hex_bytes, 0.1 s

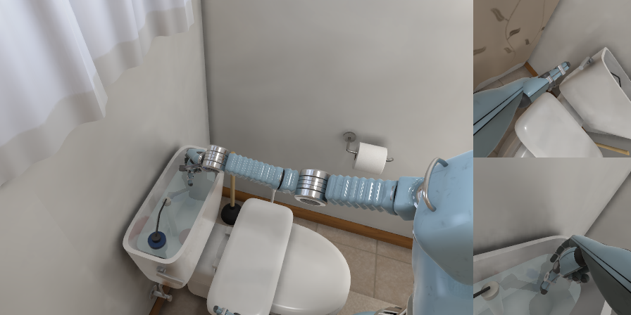R -156 920 757, -24 94 -24, -29 17 94, 33, tips 17 49 128, 16 129 127, 7 68 81, -9 63 71, -21 61 61. L 33 975 342, 7 22 97, 76 -64 9, 75, tips 103 -106 57, 29 -202 90, 3 -194 118, -24 -188 111, -42 -163 96. Camera 1577, 1 74 67, 100 -1 0

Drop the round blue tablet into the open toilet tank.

80A7E675F800800800B118008008008008008008008008008008008008008008008008008008008008004D1800800800800800800800800800800800800800800800
